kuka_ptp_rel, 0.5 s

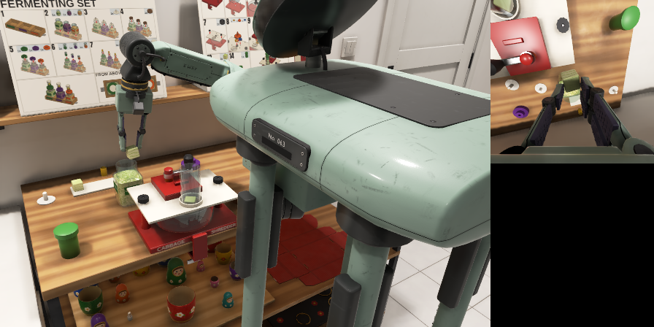R joints 30 110 -59 110 -67 103 -82, 586 224 223, 13 12 -98, 15 98 14, 28. Torso joints 618. Base. Camera -376 470 632, 76 -48 -44, -52 -85 3

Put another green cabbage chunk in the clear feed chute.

PTP_REL {A1 6.99, A2 -2.40, A3 9.42, A4 7.62, A5 8.76, A6 0.25, A7 -15.15}
GRIP(0.0)
